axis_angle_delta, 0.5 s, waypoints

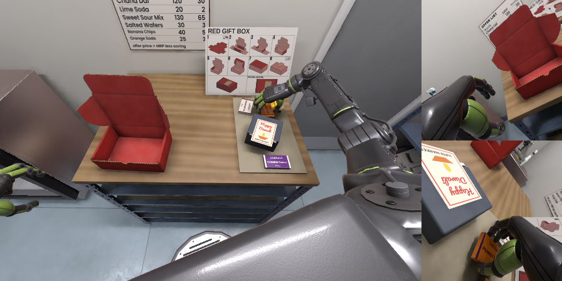R 528 -446 901, 17 -4 -99, 36 93 3, 52, tips 17 10 126, 26 77 126, 4 75 124, -13 94 121, -28 94 107. L 383 344 1016, 41 -10 -91, -88 23 -42, 57, tips 15 -11 125, 23 -83 126, 6 -83 125, -10 -40 66, -21 -39 59. Base. Head -20 54. Camera 91 -25 1433, 55 -20 -81, -34 -94 0

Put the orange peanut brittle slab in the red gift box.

right position: -1.9 4.8 7.7; rotation: 0.89 -0.46 -0.02 0.2; gripper: 3.7; thumb: 0.1 1.8 -0.1; index: -0.1 -1.0 -0.1; middle: 0.0 -0.6 -0.1; ring: 0.0 0.0 0.0; little: 0.0 0.0 0.0
left position: -0.1 0.0 0.0; rotation: -0.65 -0.76 -0.01 0.1; gripper: 5.7; thumb: 0.0 -0.1 0.0; index: 0.0 0.0 0.0; middle: 0.0 0.0 0.0; ring: 0.0 0.0 0.0; little: 0.0 0.0 -0.1
base: 0.0 0.0 0.0
